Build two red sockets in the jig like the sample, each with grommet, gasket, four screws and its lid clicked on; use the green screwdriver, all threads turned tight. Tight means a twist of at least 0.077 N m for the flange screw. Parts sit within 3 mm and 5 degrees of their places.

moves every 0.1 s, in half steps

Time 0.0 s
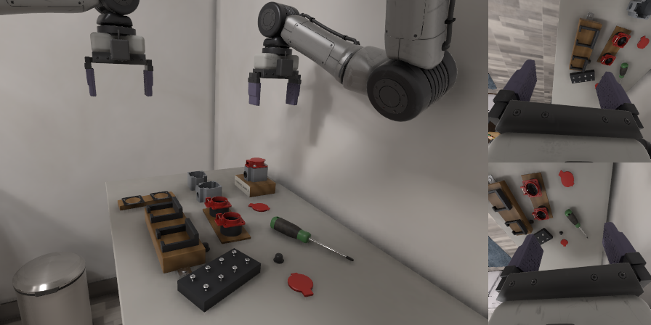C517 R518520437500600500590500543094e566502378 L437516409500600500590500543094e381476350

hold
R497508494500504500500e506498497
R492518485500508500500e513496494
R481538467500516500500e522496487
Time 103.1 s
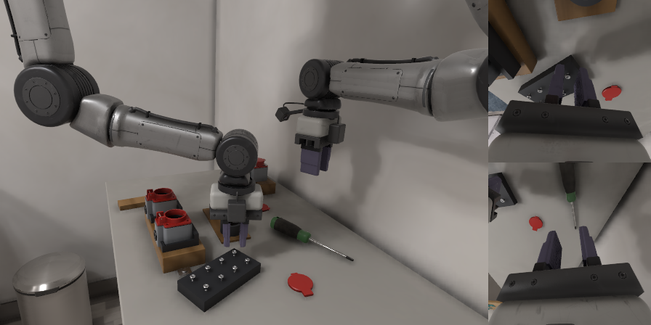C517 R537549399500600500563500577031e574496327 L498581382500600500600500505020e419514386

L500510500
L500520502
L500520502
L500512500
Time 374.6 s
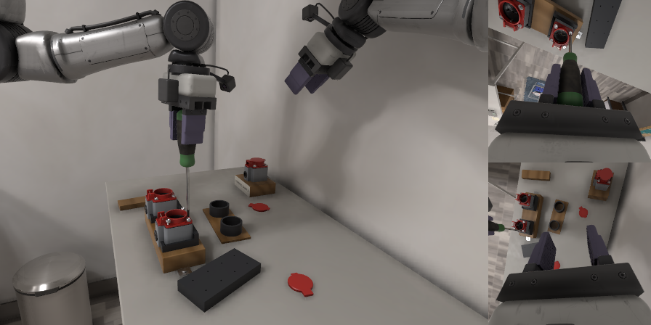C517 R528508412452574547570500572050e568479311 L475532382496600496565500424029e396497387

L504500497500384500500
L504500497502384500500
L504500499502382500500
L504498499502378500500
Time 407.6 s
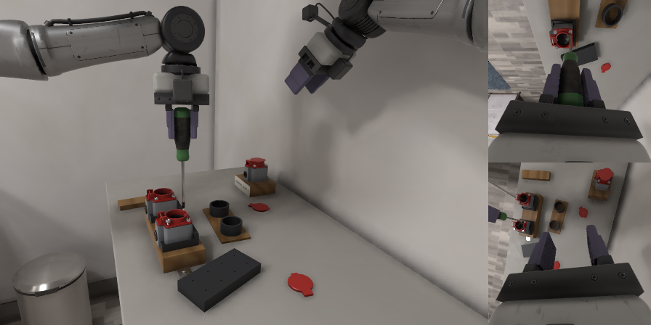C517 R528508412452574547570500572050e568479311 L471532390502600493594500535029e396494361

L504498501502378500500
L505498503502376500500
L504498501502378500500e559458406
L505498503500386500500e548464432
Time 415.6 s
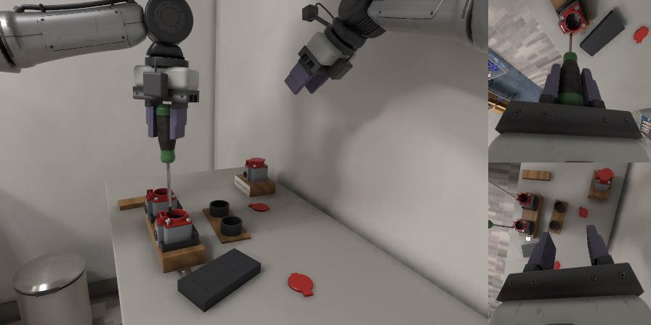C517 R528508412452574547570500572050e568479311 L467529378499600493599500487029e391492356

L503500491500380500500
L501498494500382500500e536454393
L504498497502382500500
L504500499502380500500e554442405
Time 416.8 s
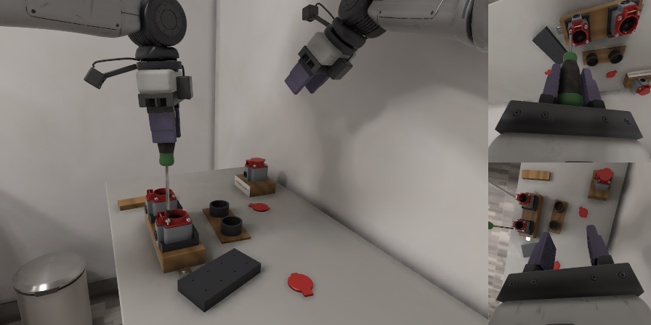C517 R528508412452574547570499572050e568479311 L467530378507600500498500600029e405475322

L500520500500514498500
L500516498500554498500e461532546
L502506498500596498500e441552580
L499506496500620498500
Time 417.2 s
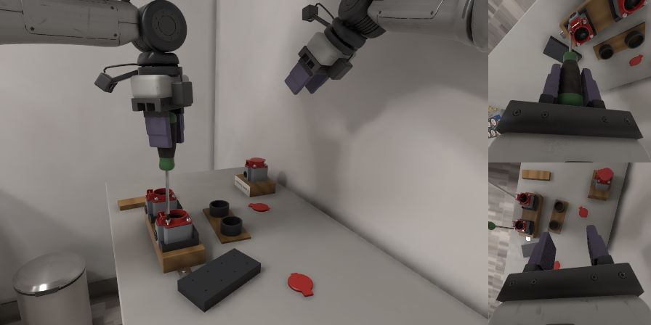C517 R528508412452574547570500572050e568479311 L467532378506600496544501590029e398481331

L499506496500626498500e444554610
L497506496502626498500
L498506498500626498500e463540619
L498506500500626498500
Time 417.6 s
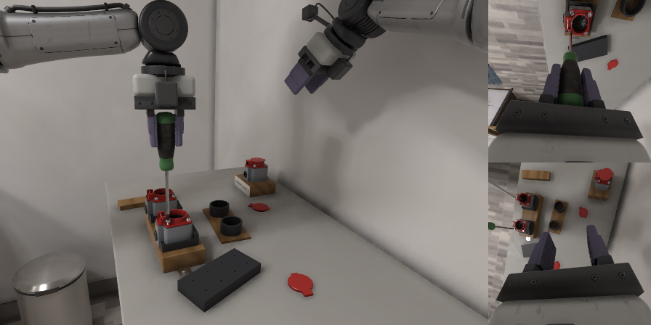C517 R528508412452574547570499572050e568479311 L467532377501600493598501522029e389490354

L498506500500626498500
L496506501500624498500e489520617
L496506501502626498500
L498506502500626498500
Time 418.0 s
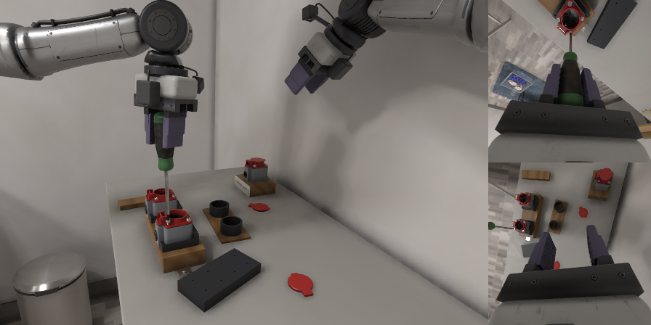C517 R528508412452574547570499572050e568479311 L466532377495600494578501437029e387495377

L498506502500626498500
L501506504500626498500
L501506504500626498500e522494608
L501506504500626498500
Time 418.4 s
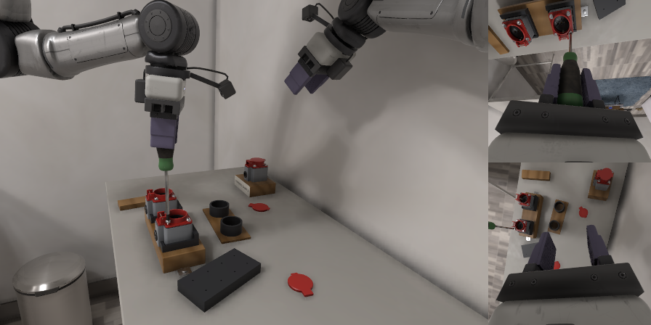C517 R528508412452574547570499572050e568479311 L466533378491600500500500400029e391495399

L501506504499626496500
L502506502499626496500
L502506502500626498500
L504506501500626498500e552472591
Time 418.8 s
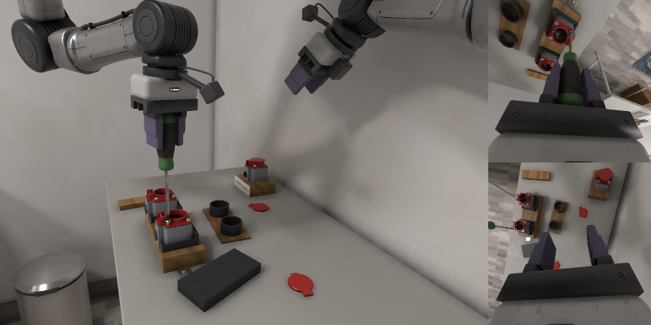C517 R528508412452574547570499572050e568479311 L466533379494600505429500430029e399492418

L504506501500624498500
L504506501500624498500
L504506499500626498500
L504506499500626498500
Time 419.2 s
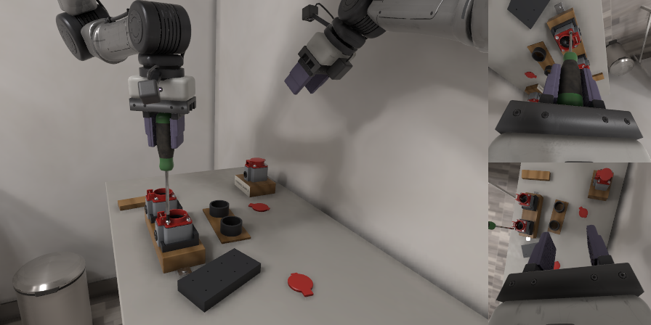C517 R528508412452574547570499572050e568479311 L467533379501600507403500523029e411484435

L504506497500626498500
L504506497500626498500
L504506497500626498500
L502506498500626498500
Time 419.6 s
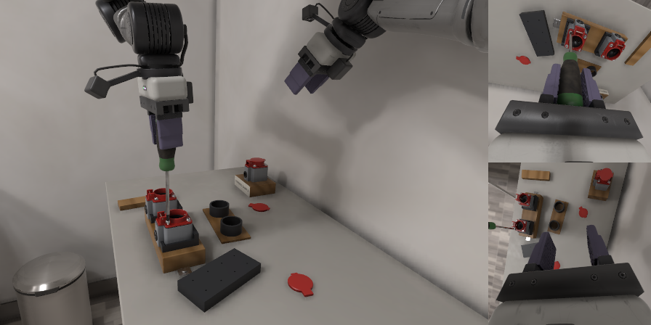C517 R528508412452574547570499572050e568479311 L467533378506600503457500590029e427472448

L501504496500616498500
L500498498500572500500
L500492500500516500500e503494504
L500488500500452498500e448534488
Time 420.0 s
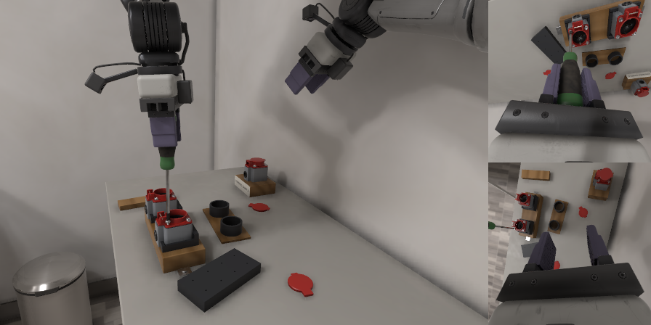C517 R528508412452574547570499572050e568479311 L467532378507600500491500600029e439464453

L498490500500404500500e417558470
L498496500500380500500
L498500502500376500500
L496500503502376500500
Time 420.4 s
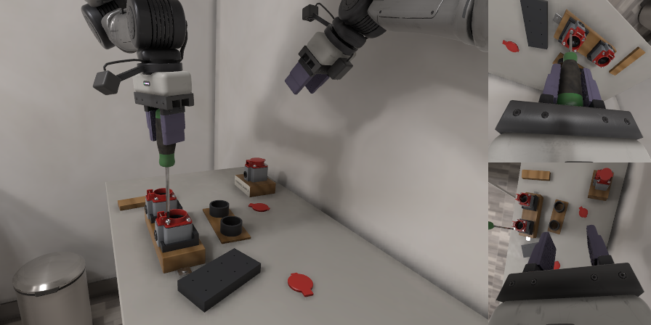C517 R528508412452574547570500572050e568479311 L467531379505600505419501559029e421477445

L496500503502378500500
L496500501500378500500
L498500500500376500500
L498500498500376500500
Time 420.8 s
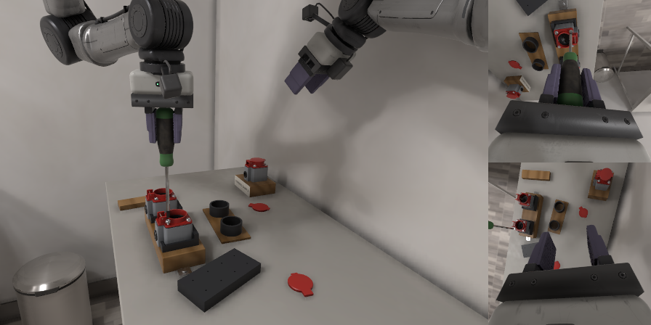C517 R528508412452574547570500572050e568479311 L466531379498600507404500474029e406487430

L497500496502376500500
L498500498502378500500
L498500498500378500500
L497502496500376500500
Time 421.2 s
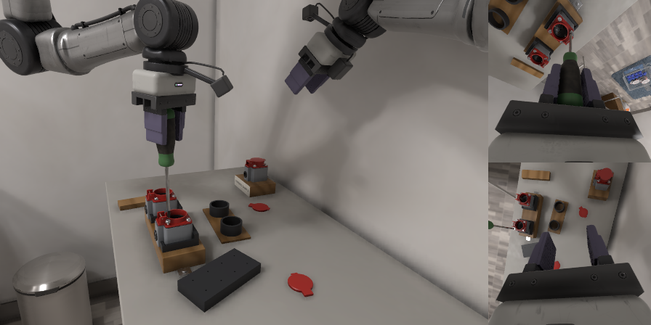C517 R528508412452574547570500572050e568479311 L466531379493600503460500408029e395493411

L499500496500376500500e466516408
L501500496502376500500
L504500497502378500500
L501500496500378500500
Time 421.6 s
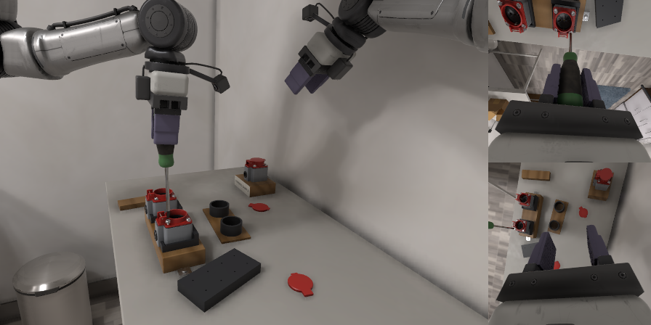C517 R528508412452574547570500572050e568479311 L466531378493600497537500407029e389496391

L501500496500376498500
L504498497502376500500e492490396
L506498497502378500500
L506498499502378500500
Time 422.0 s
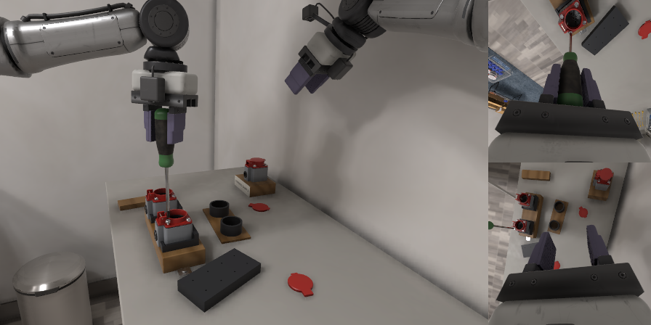C517 R528508412452574547570500572050e568479311 L466531377497600493596501471029e387494368

L504500497500376498500
L504500499500376498500e522468390
L506500501500378500500
L507498503502378500500e542456392
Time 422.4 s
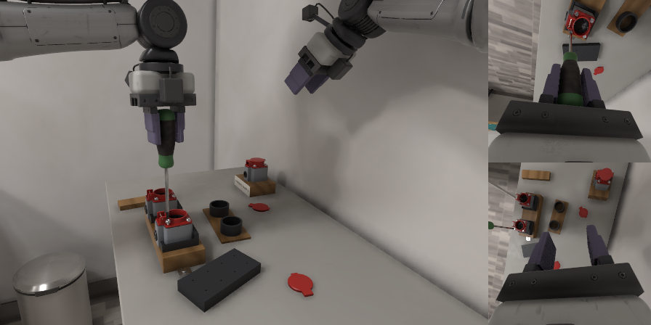C517 R528508412452574547570500572050e568479311 L467531377505600493576501565029e392487344

L504498501502376500500
L503498504502376500500e562440400
L505498503500386500500
L504498501500428500500
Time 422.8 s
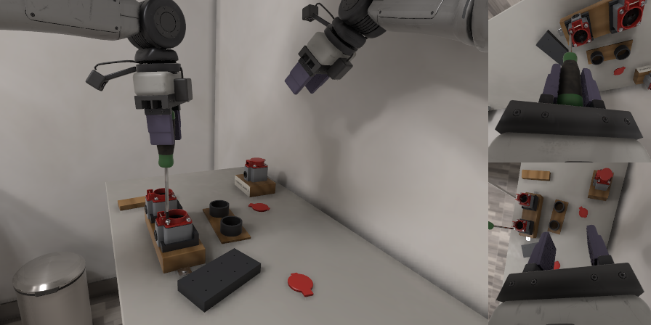C517 R528508412452574547570499572050e568479311 L467531378507600499502501600029e404475323

L502498502502472500500
hold
hold
L502508500500504500500
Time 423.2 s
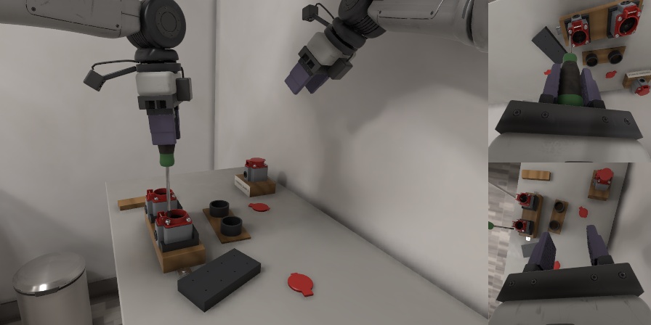C517 R528508412452574547570499572050e568479311 L467531378507600500497500600029e407473321

L500516500500516500500e487516518
L500514500500556500500e459538549
L500508498500598500500e439554580
L498508498500620500500e434560599
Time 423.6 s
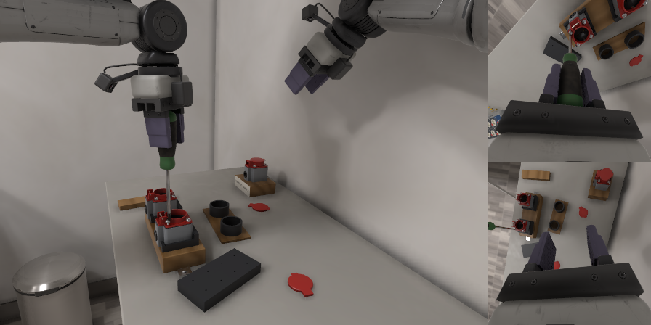C517 R528508412452574547570499572050e568479311 L467532378506600496544501590029e400480329

L498508498500624500500e440556608
L496508499502626500500e448550613
L496508499502626500500e459542615
L496508501502626500500e469534618
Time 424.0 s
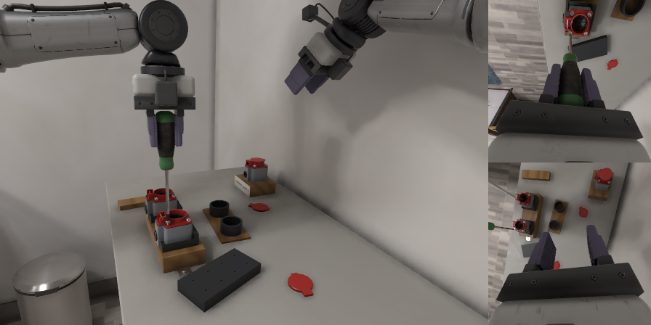C517 R528508412452574547570499572050e568479311 L467532377502600493594500533029e389490352

L496508503502626500500e479528618
L496508503502626498500e487522615
L496508503502626498500e495518614
L498508502502626498500e503512613
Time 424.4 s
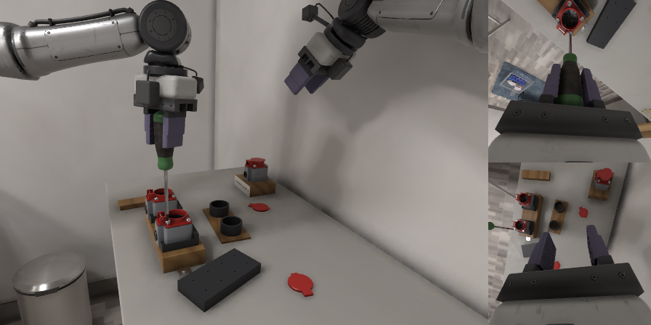C517 R528508412452574547570499572050e568479311 L466532377496600493585500447029e387495375

L499508504502626500500e509506612
L499508504502626498500
L499508506502626498500
L501508506502626498500
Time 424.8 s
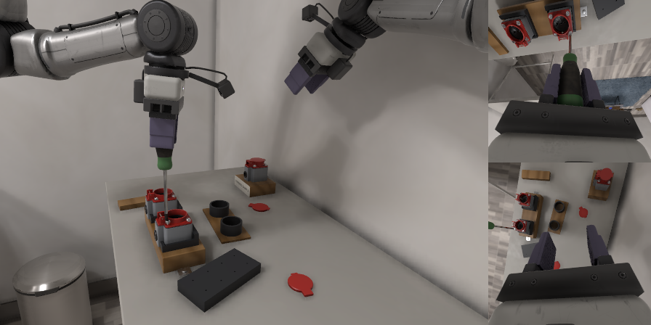C517 R528508412452574547570499572050e568479311 L465533378492600499511500401029e390495397

L503508506502624498500
L503508504502626498500
L503508504501626496500e541476599
L503508504499626496500
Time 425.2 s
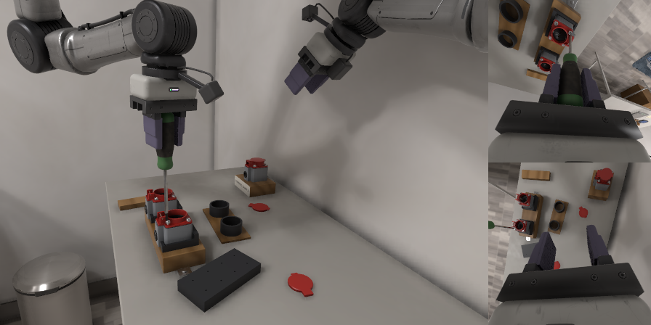C517 R528508412452574547570499572050e568479311 L466533378495600505421500438029e398492417

L505508503500626498500
L504508501500624498500
L506508499500624498500
L504508499500626498500
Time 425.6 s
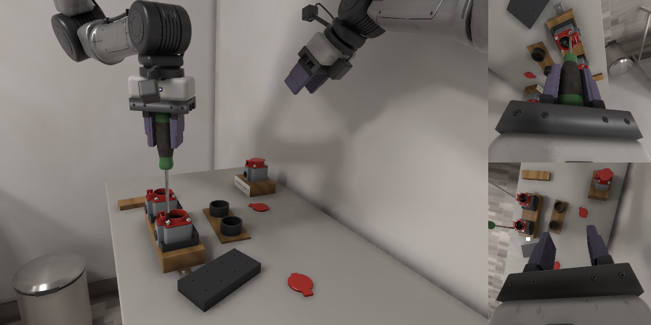C517 R528508412452574547570499572050e568479311 L466533379500600507401499511029e409485434

L504508497500626498500
L504508497498626498500
L504508497498626498500
L502508498498626498500
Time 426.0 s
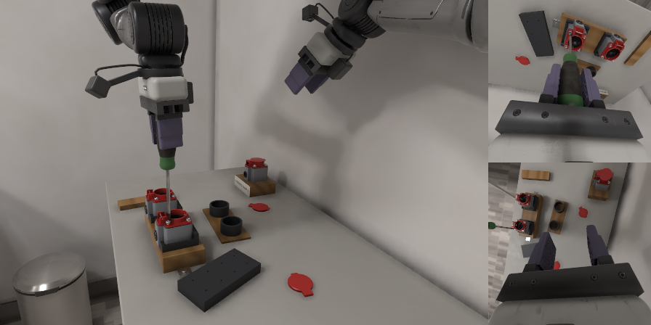C517 R528508413452574547570499572050e568479311 L467533378506600503457500590029e425474447

L499506496500618498500
L500500498500572500500
L500494498500516500500e490502501
L500490500500452498500e404560470
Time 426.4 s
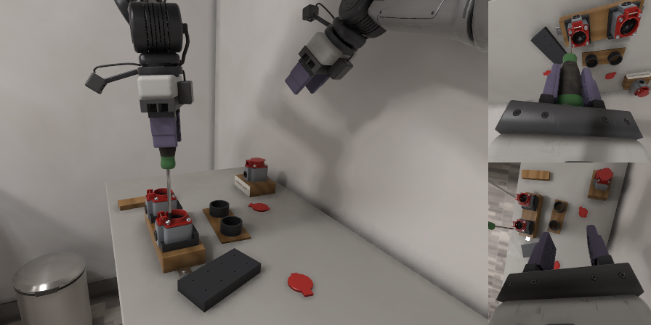C517 R528508412453574547570499572050e568479311 L467532378507600500492500600029e436466452

L496490501500404500500e377580448
L494496503500380500500
L501498504500376500500
L498502502500378500500
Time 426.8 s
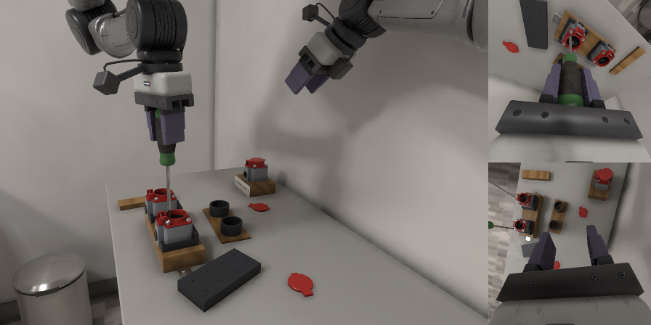C517 R528508412452574547570499572050e568479311 L467531379504600505420500560029e414481440

L496502501500380500500e444542436
L496500501502380500500
L498498500502378500500
L496500499500376500500
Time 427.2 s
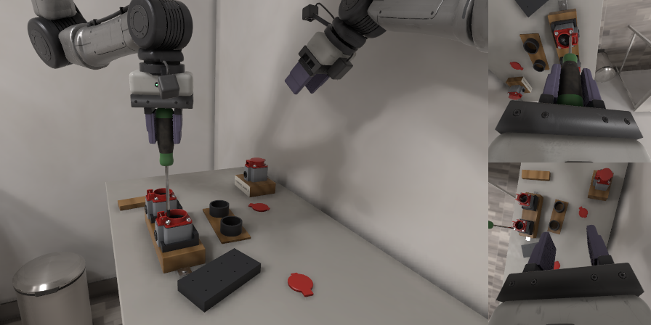C517 R528508412452574547570500572050e568479311 L466531379499600507403500476029e402489425

L498502498500378500500
L498500498500378500500
L499500496500376500500
L499500496502376500500
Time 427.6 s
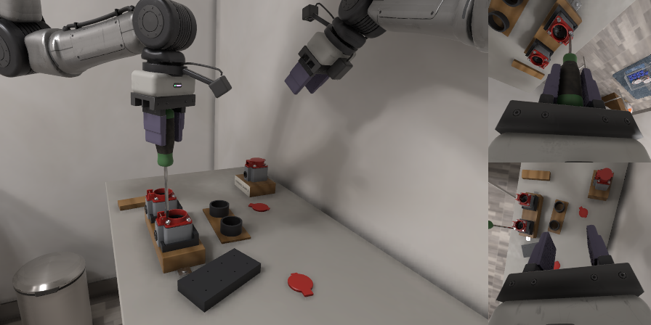C517 R528508412452574547570500572050e568479311 L466531378494600503458500409029e392495406

L500500498502378500500
L502500498500384500500e480504410
L501500496500390500500e485500399
L502500498502388500500
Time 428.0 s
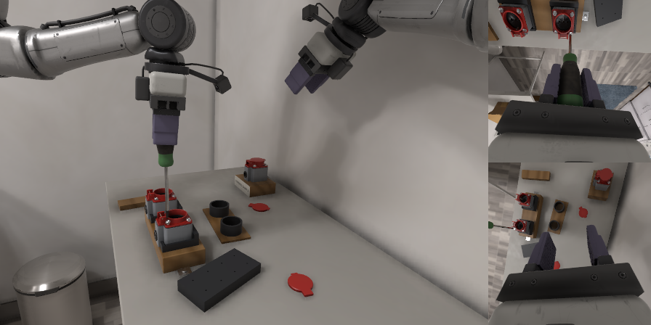C517 R528508413452574547570499572050e568479311 L466531378493600497540500408029e388496385

L501500496500382500500
L504498497500378500500
L504498497500376500500
L504500497502378500500
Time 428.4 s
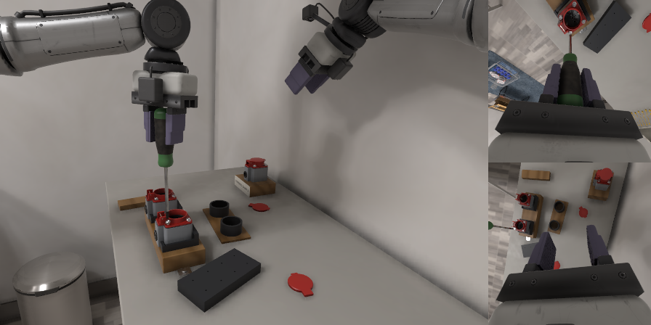C517 R528508412452574547570500572050e568479311 L466531377497600493593500462029e388493361

L504500499502378500500e522468391
L504498501502378500500
L504498501500376500500
L504500499500378500500e551448399
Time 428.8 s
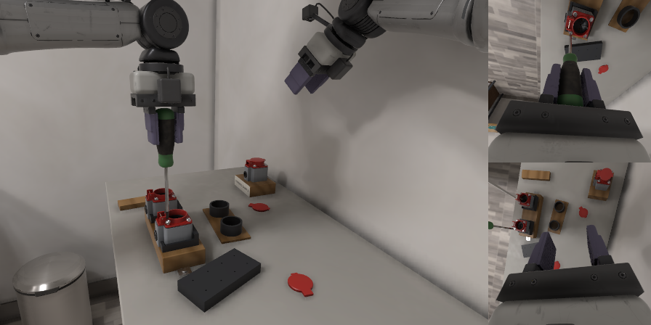C517 R528508412452574547570500572050e568479311 L466531377504600493581501558029e395485338

L504500501502380500500e546452418
L505498503502382500500e553450425
L503498504500384500500e540462445
L502498502500404500500e524476470
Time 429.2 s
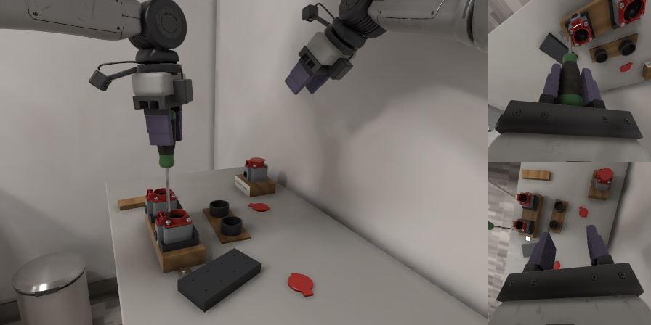C517 R528508412452574547570500572050e568479311 L467532378507600498511501599029e405475322

L501500504502448500500
hold
hold
hold
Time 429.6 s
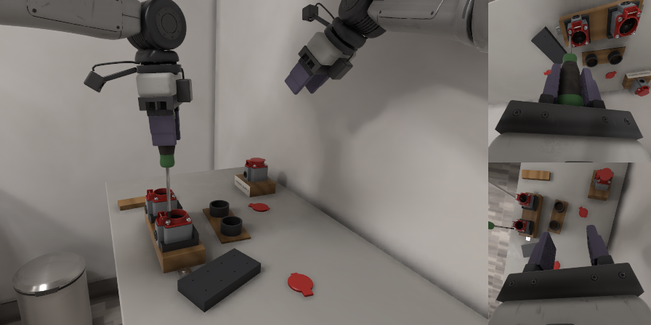C517 R528508412452574547570499572050e568479311 L467532378507600500497500600029e407473321

L500508498500506500500
L500514498500516502500
L500512498500556502500e462534544
L500504498500598500500e439554578
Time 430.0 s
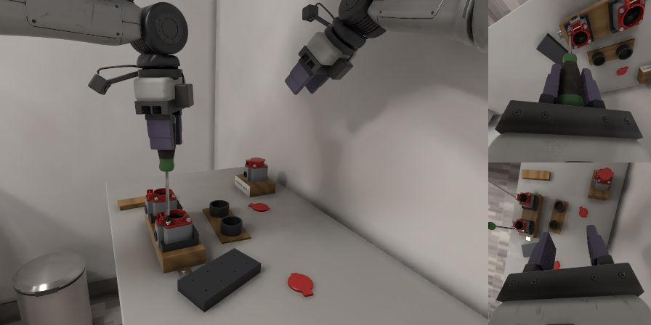C517 R528508412452574547570499572050e568479311 L467533378505600499524500597029e404476325

L498502498500620498500
L498502498500624498500e439554606
L500504498500626500500
L498504500498626500500e459542617
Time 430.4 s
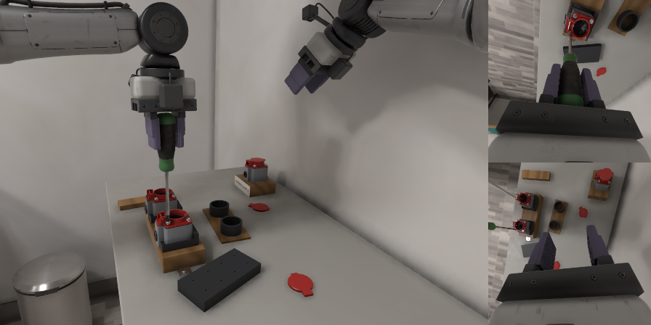C517 R528508412452574547570499572050e568479311 L467533377502600494591501542029e391488345

L496504499500626498500
L496502501500624498500
L496502501500626500500e489524617
L498502500500626500500
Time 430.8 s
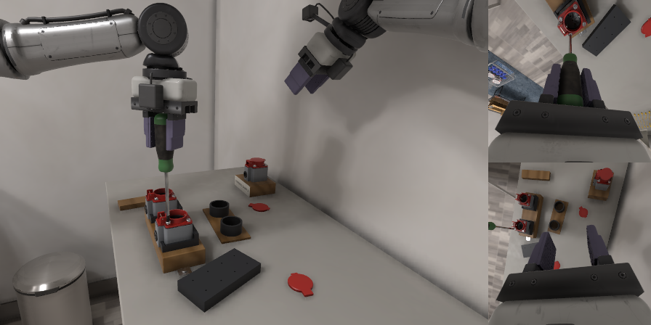C517 R528508412453574547570499572050e568479311 L466533377497600495590500455029e386494369

L496502503500624500500
L496502503500624500500
L498502502500624500500e519502610
L498502502500624500500
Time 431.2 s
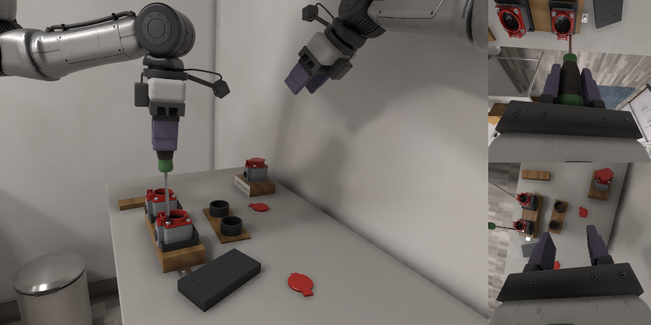C517 R528508412453574547570499572050e568479311 L466534378494600499521500402029e388495391

L499502504500624500500
L501502504502624500500
L501502504502624500500
L503502504502624500500
